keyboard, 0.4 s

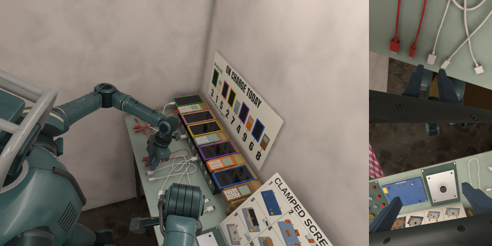R 33 598 223, 0 100 0, -33 0 94, 110. L -68 811 625, -30 94 -17, 48 0 -88, 27. Base. Camera 866, 6 67 74, 100 -9 0

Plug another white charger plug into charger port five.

L> f4
